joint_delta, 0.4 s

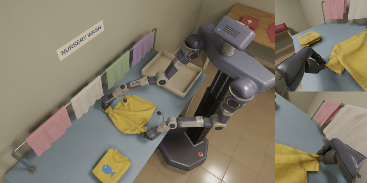R joints 18 38 9 29 58 -23 -75, 686 -355 858, 37 0 -93, 93 2 37, 0, tips 14 37 126, 24 50 125, 5 51 127, -10 43 56, -22 42 51. L joints -63 4 35 76 -25 -32 61, 493 -11 858, 21 -37 -90, -97 -20 -15, 0, tips 14 -39 125, 25 -49 125, 6 -50 125, -10 -43 56, -22 -41 51. Torso joints 738. Base. Camera 869 534 2218, -29 -54 -79, -90 44 3

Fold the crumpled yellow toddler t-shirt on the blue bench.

R490492497515495495509500t503525491i497492496m500489494r500500500l501499501 L521423505545609571437500t502488496i498505498m499504498r500500500l500500500 B500500500
